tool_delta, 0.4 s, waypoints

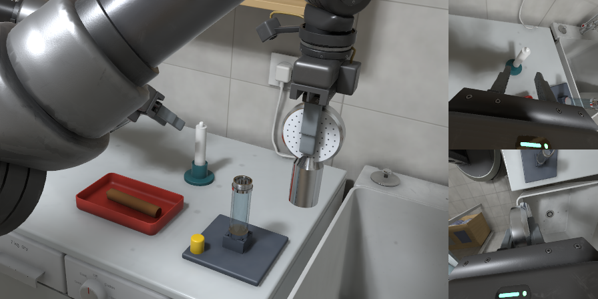R 136 303 634, 0 100 0, 41 0 91, 24. L -85 450 991, 66 66 36, 62 -21 -76, 50. Base. Camera 608, 3 46 89, 100 -6 0

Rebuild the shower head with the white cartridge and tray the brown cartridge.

R500500500500500500491 L535505541508503524500 B500500500
